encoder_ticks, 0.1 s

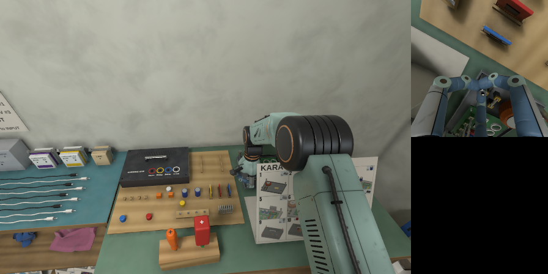R joints -2 52 76 -1 51 1, 573 18 46, -9 -1 -100, 99 4 -9, 5, tips 0 -5 129, 8 2 130, -14 12 135. Torso joints 301. Base. Camera 56 206 762, 75 -1 -66, -2 -100 0
2024,2644,2915,2035,2624,2056,5,0,-5,129,8,2,130,-14,12,135,301,0,0,2048

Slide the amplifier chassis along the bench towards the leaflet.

2019,2642,2923,2039,2626,2055,15,0,9,114,-16,-9,103,18,-10,98,301,0,0,2048
